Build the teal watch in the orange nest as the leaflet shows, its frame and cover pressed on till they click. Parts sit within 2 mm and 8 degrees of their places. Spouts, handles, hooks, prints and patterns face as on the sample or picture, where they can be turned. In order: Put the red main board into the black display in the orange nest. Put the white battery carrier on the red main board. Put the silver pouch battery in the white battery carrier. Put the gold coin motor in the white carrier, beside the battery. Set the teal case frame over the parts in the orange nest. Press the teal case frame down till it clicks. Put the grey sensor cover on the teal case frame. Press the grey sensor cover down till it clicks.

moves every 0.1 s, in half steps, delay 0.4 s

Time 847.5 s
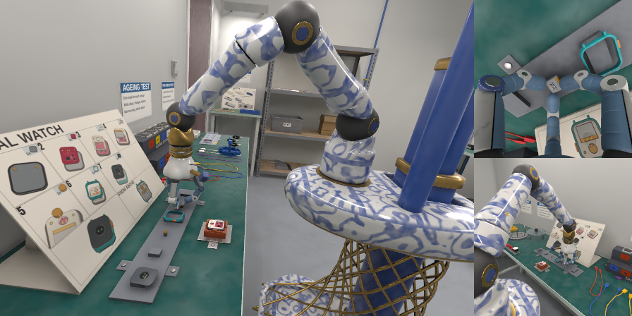C520 R468586391500600499408499462020t500482633i515509633m485509633e529472381

hold
R500492500
R500484500500504500500
R506474495500514500500
R515468487500526500500
R528468476500542500500
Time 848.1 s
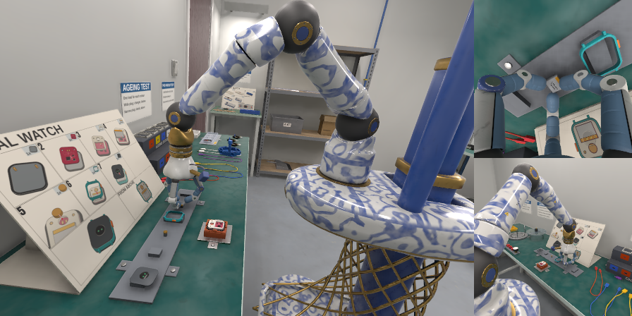C520 R468586391500600499408499462019t500482633i515509633m485508633e529472381

R539474469502554500500
R543480463502562500500e544482457
R545482462500568500500e546486456
R545486462500568500500
R545490462500568500500
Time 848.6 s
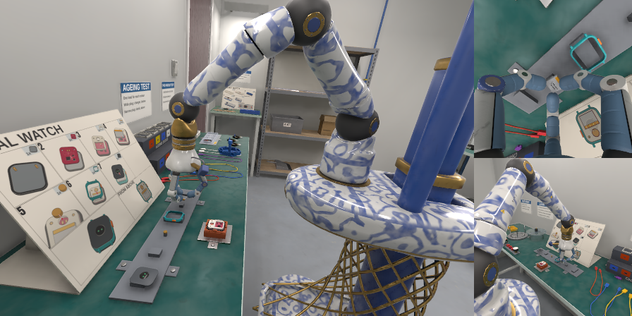C520 R472580388500600499402499481019t500482633i515509633m486508633e534467378

R545492462500570500500
R545494462500568500500
R547496460500564500500
R545500462502560500500
R541508467502548498500e537508467
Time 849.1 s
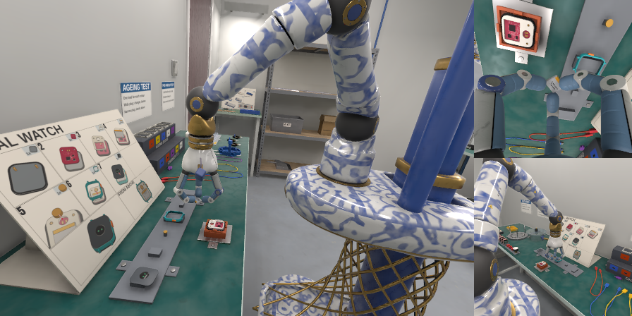C520 R484576378499600499409500543019t500482633i515509633m486508633e547463367

R532512475500534498500e526510474
R517508487500518500500
hold
hold
hold
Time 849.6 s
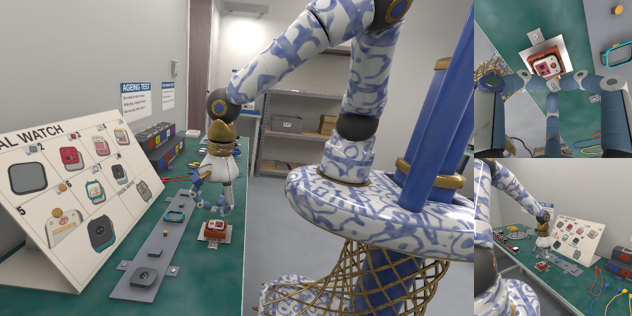C520 R496576367500600500447500585019t500482633i515509633m486508633e559463359

R500516498498500500500
R502530498496502500500
R502528498
R502520500
R500514500
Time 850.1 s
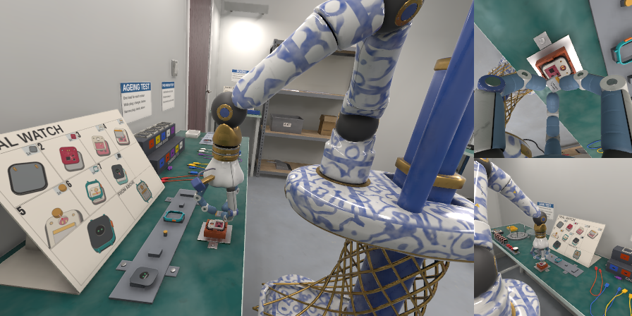C520 R499577366500600500454500589019t500482633i515509633m486508633e561463357

R500510500
R500506500
hold
hold
Rt500502499m505500497
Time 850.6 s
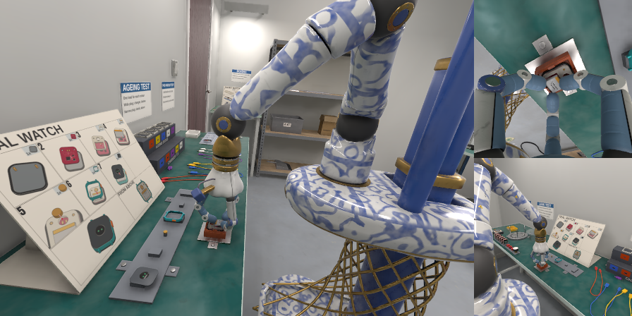C520 R499583365500600499455501589019t500482633i515509633m486508633e557466356

Rt500501499i497498498m504500498
Ri499499499m501500499
Rt500499500i501500500m499499500
Ri501501500m498500500
Rt500498500i502502500m497500500
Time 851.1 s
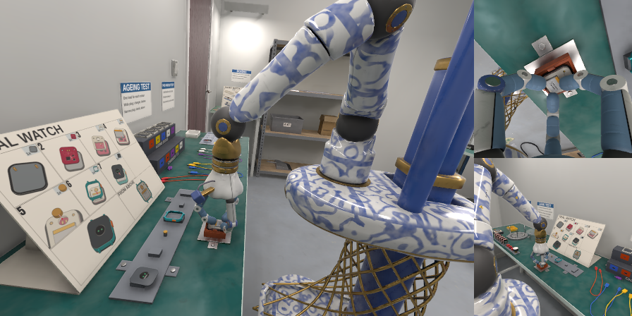C520 R499584365500600499455501589019t500481633i515509633m486509633e557466356

Rt500497500i504503500m495503500
Ri503502500m496502500
hold
hold
hold
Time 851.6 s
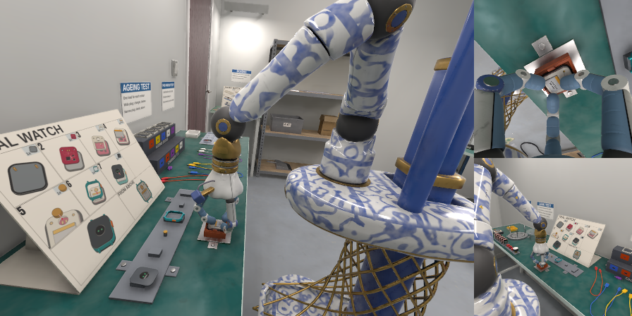C520 R499584365500600499455501589023t500480633i517510633m484509633e557466356

R500492500
R498482500
R492474497
R480470494
R455472490
R433476484
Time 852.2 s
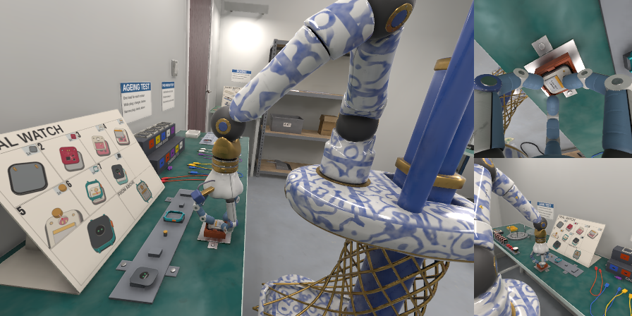C520 R499583365500600499455501589028t500478633i519511633m481511633e557466356

R425486482e463536487
R423494482502502500500
R421502481
R423508484
R441514487
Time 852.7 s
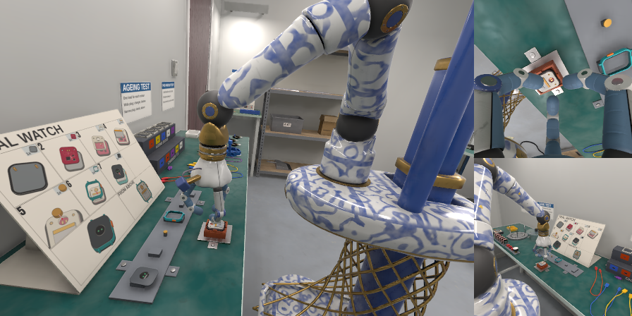C520 R490576363501600499455501589028t500478633i519511633m481511633e555467357

R459518491
R478512494
hold
hold
hold
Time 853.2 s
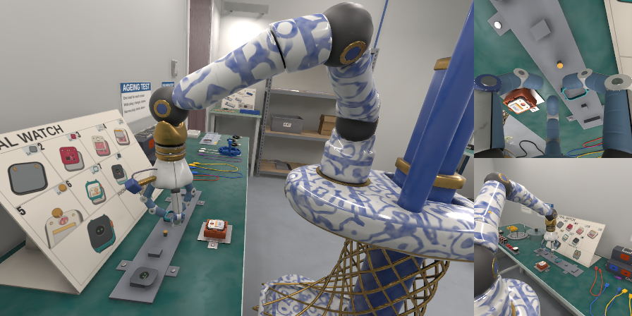C520 R470577359501600500456500590028t500478633i519511633m481511633e542480355

hold
R500514502498500502500t500506500i495497500m505497500
R498530504
R498534502m505497500
R500528502t500501499i498499498m503499498
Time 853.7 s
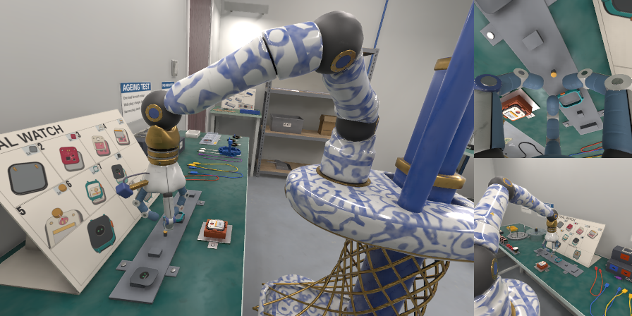C520 R467578358500600500456500590028t500478633i519511633m481511633e540482355

R502520502t500500499i498499498m502499498
R502512500t500499500i499499499m501499499
R500506500t500499500i498499500m502499500
Rt500501500
Rt500501500
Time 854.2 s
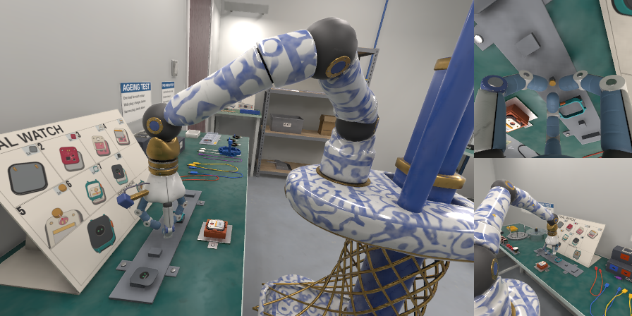C520 R467585358500600499456501590017t500484632i515509633m486508633e538484355

Rt500502501i501500501m499501501
Rt500502501i499499501m501499501
Rt500505501i497498501m504498501
Rt500505500i496498500
Rt500505500i495498500m505497500
Rt500505500i495497500m505497500
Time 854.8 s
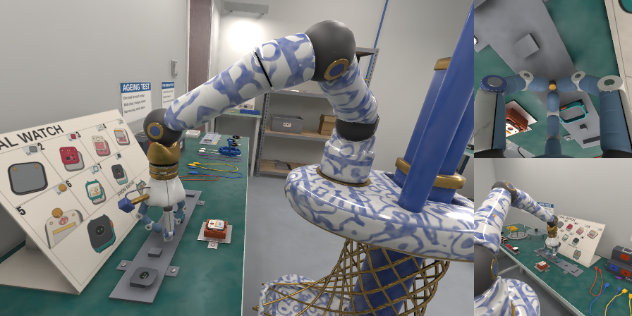C520 R467586358500600499456501590014t500484632i513507632m488507632e538485355

Rt500505500i496497500m505497500
Rt500501498i498498497m502498497
hold
Ri498499497
Rm502499498
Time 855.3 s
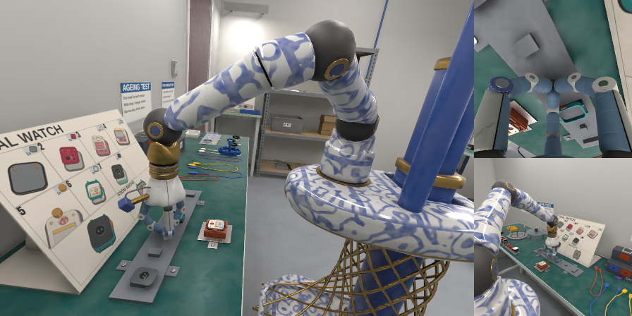C520 R467586358500600499456501590003t500490634i509505634m493505634e538485355

hold
hold
R500492500
R502482500
R508472503
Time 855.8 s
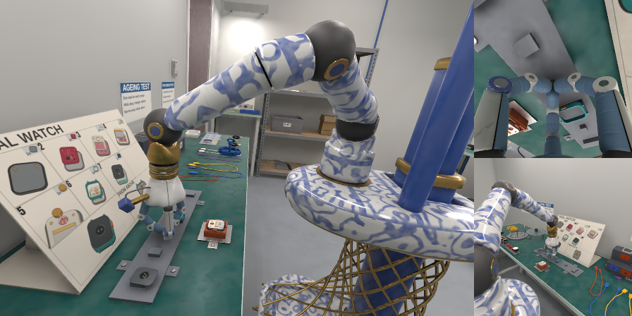C520 R467586358500600499456501590004t500489633i509505633m492504633e538485355

R518466505e520476498
R533466509e532466497
R549468512e540456499
R559474517e544454500
R563480519502500498500
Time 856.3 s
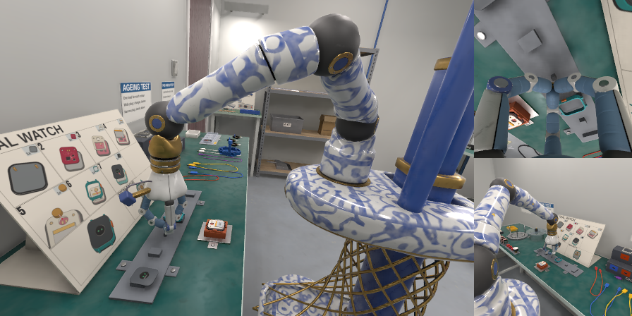C520 R468582359500600499456501590004t500489633i509505633m492504633e539483355

R563488517
R563494517
R553504514
R539510511
R522510506502500500500
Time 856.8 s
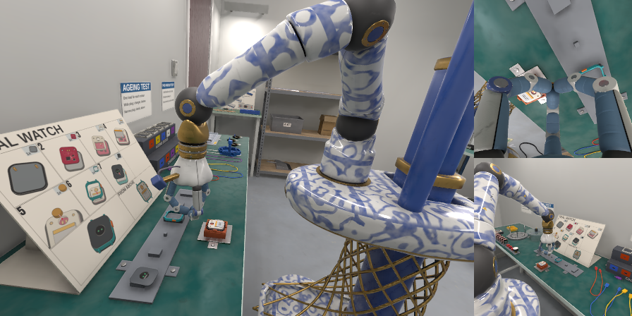C520 R483575362500600499456501590004t500489633i509505633m492504633e550471355

hold
hold
hold
R502514500498500498500
R502530500
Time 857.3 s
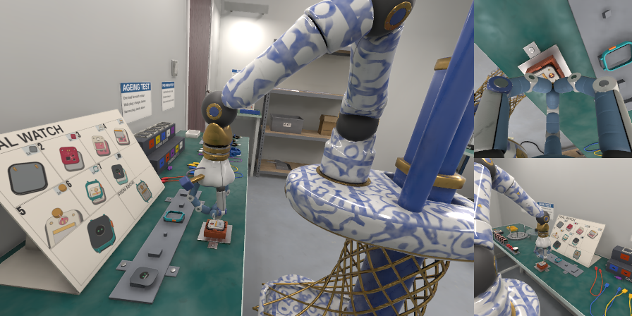C520 R493577365499600500456500590004t500489633i509505633m492504633e557465357

R500528502498500500500
R500520500
R502514502
R500510500
hold
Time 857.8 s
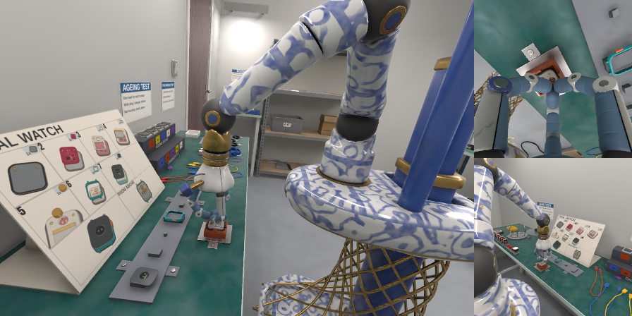C520 R493581365501600499456501590004t500489633i509505633m492504633e555467356

R500500500
hold
hold
hold
R500498500t500501500i499499499m501500500
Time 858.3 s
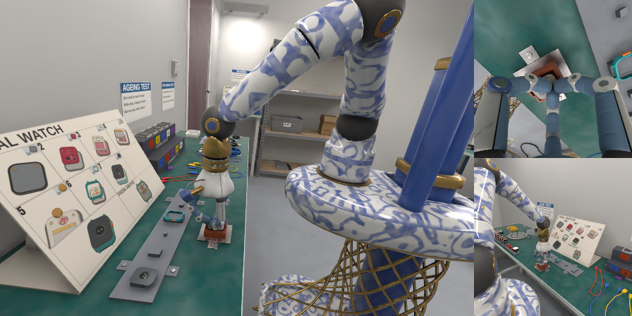C520 R493584365500600499456501590004t500489632i509505633m492504633e553468356

R500496500t500499500i499500500m501500500
Ri501501500m499500500
Rt500498500i502501500m498501500
Rt500497500i503502500m496502500
Rt500498500
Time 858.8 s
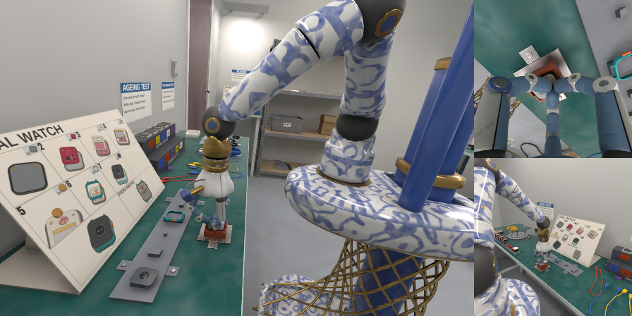C520 R493584365500600499456501590004t500489633i509505633m492504633e554468356

Ri502501500
hold
hold
hold
R500492500t500495500i505502500m495503500
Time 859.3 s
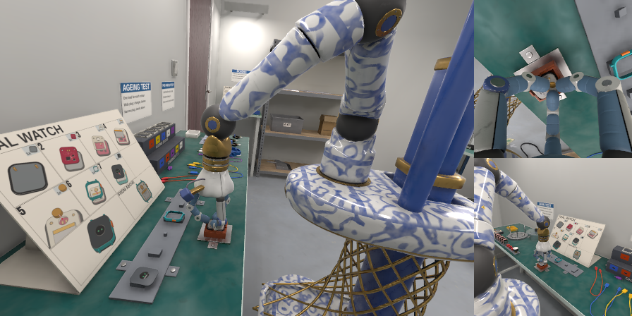C520 R493583365500600499456501590011t500486633i511507633m489506633e554468356

R498482502500498500500t500489501i509505500m490506500
R492474503500492500500t500484501i513508500m486508500
R482468504500486500500t500486502i513507501m487508501e501494506
R465470509500478500500t500491501i509505501
R451476514500470500500t500496499m496503500
R442486517502466500500t500499499
R440494519502464500500
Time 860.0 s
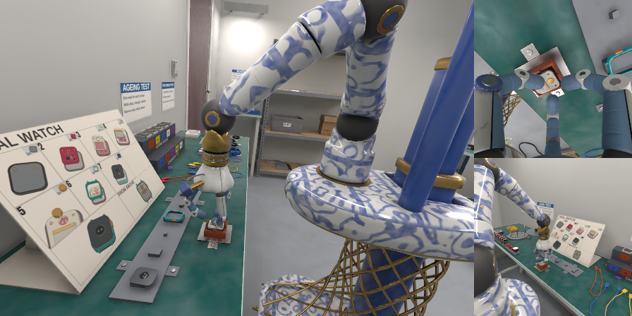C520 R493580366500600499453501588030t500476633i519511633m480511633e555466357

R440500519500464498500
R440504517500468500500
R451514514500474500500
R465518511500482500500
R479512506
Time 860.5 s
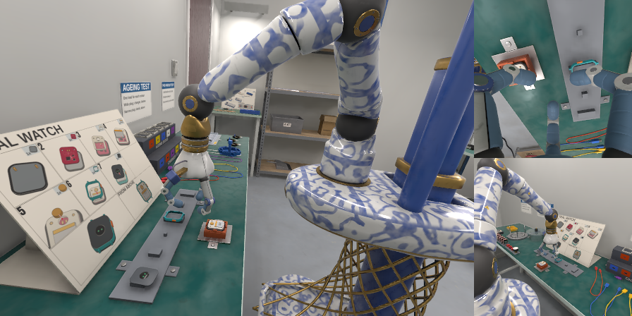C520 R480575369500600500430500572049t500467633i528516633m472516633e547468361

R494504503500498502500
hold
hold
R500516498498500502500e497510494
R500530500
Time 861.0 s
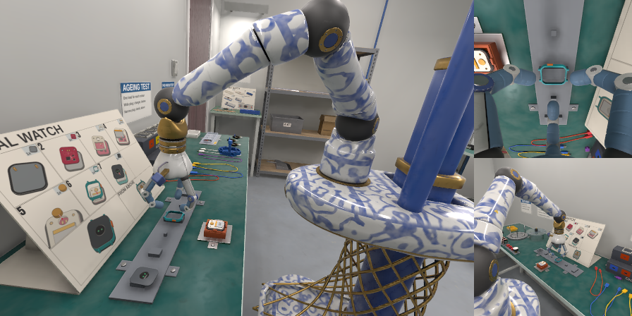C520 R468577373501600500417501556049t500468633i528516633m472516633e537474365

R500532500
R500528500
R502520500
R500512500
R500506502
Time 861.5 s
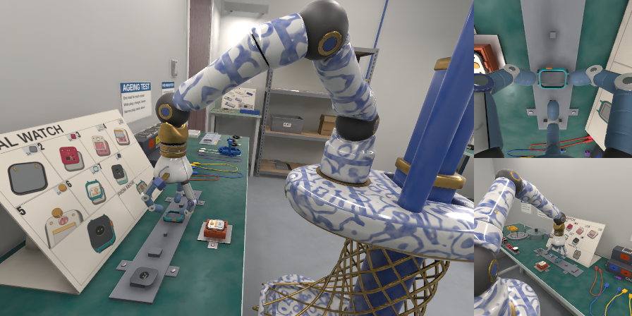C520 R468581373500600499417500556049t500468633i528516633m472517633e536476364

hold
hold
hold
R500500500t500505499i496498499m504497499
hold
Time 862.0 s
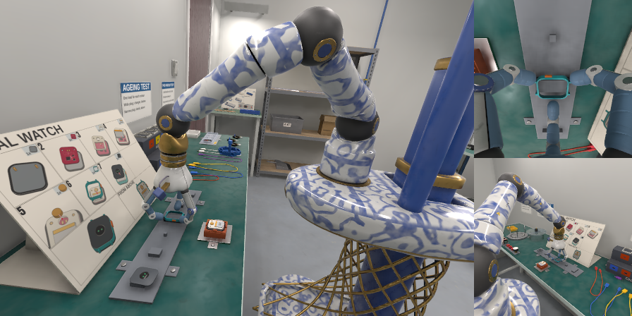C520 R468586373499600499417500556049t500468633i528516633m472517633e535479364

R502502500
Rt500502500i495497500m504497500
Rt500507500m504498500
Rt500502500i495498500m500500501
R500500500t500502499i498499499m502499499
Rt500503497i495497496m505496496
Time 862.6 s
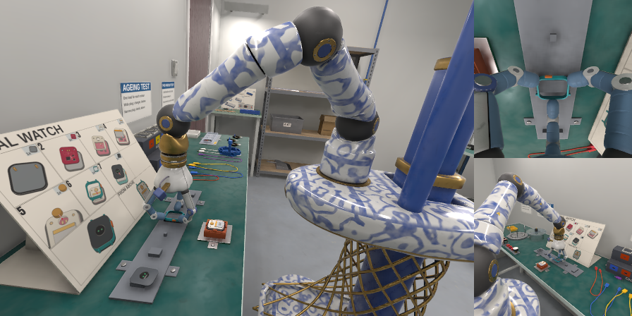C520 R468586373499600499417500556040t500472633i525514633m476514632e535479364

Rm506496496
Rt500504498
Rt500503499i497499499m504498499
hold
hold
R500492500m505497498
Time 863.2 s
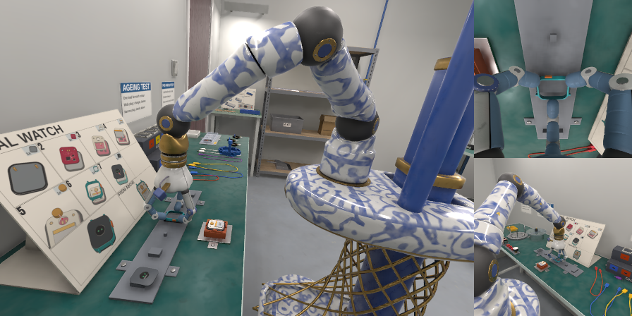C520 R468586373499600499417500556039t500473633i523513633m476514633e535479364

R500484500498498500500
R502478500498486500500
R504478500500474500500
R510480499502458500500
R514482497500444500500
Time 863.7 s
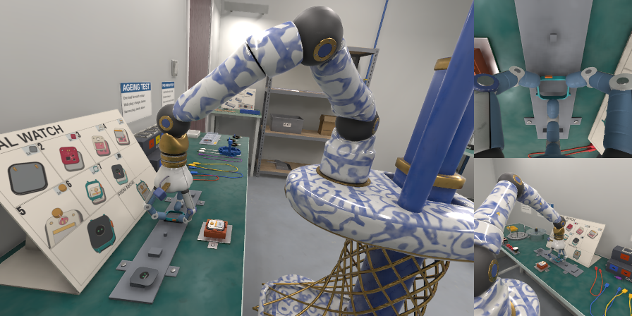C520 R468585373499600499417500556039t500473633i523513633m476514633e535478364

R516482495500434498500i496498498m505496497
R516484495500432498500t500503498i495498498m506496497e511478513
R519488494500430500500t500504498
R520490496500430500500
R520488496500430500500
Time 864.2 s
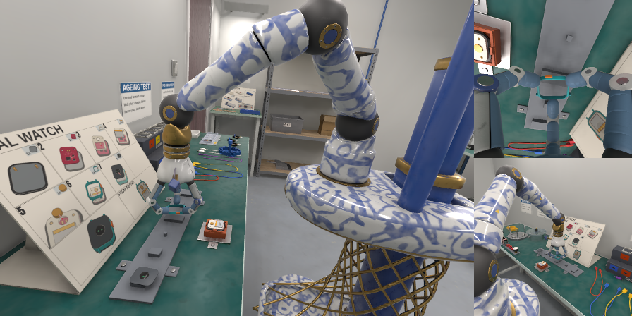C520 R470580373499600499404500527039t500473633i523513633m476514633e537472367

R521490494500430500500
R523492494500430498500
R522492496500430498500
R523492494500430500500e513482513
R523492494500430500500
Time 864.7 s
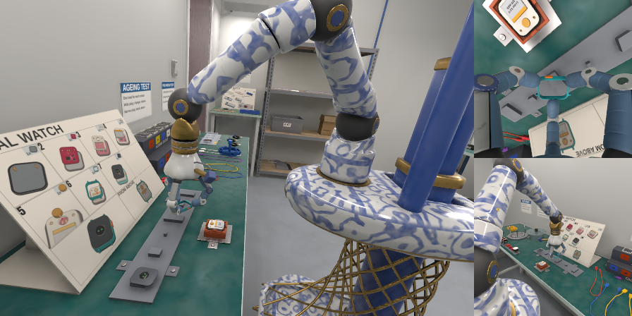C520 R475577371499600499407499462039t500473633i523513633m476514633e540466372

R523492494500428500500
R520494496500430498500
R522496496500430498500
R523496494500430500500
R523496494500430500500
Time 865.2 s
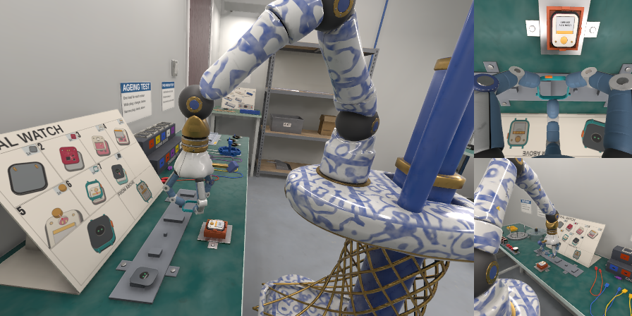C520 R481574370500600499452499412039t500473633i523513633m476514633e543460377

R523496494500430500500e509488513
R523496494500430500500e509488513
R525498494500430500500e507490517
R522500496500434500500e505490516
R523502494500440498500e505492512
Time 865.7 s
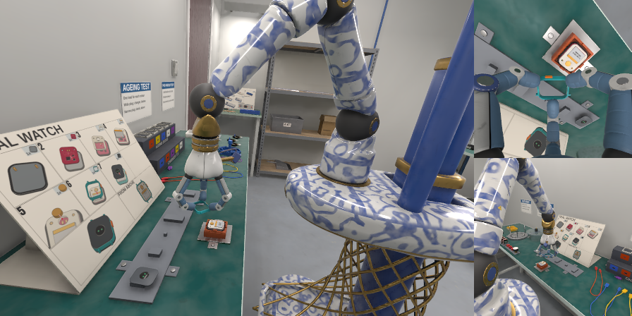C520 R487573368500600499517499401039t500473633i523513633m476514633e544456383

R521506494498452498500e503496508
R518510496498464500500e501498506
R510506499500482500500
R502502500500496500500t500503499i496499499m506497497
R500500500t500502499i497499499m505497497
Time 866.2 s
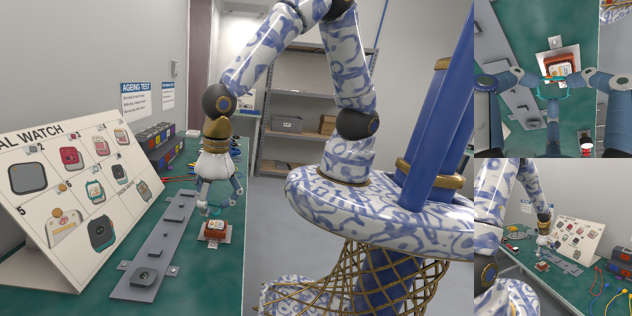C520 R494573367500600500572500431039t500473633i523513633m476514633e546453387

R500500500500500500500
R500502500
R500516502
R500530504498502500500
R500530504
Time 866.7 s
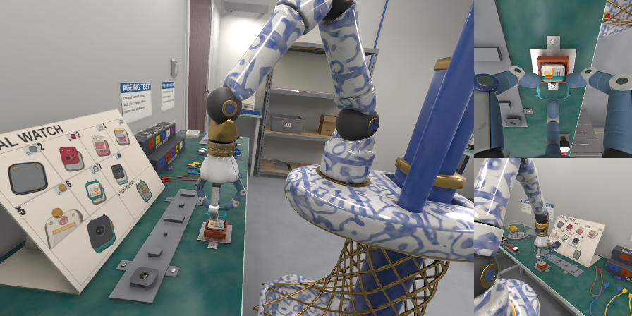C520 R496575366500600499583499444039t500473633i523513633m476514633e546453388

R500524502
R500516500500500500500
R500512500
R500510502
R500508502
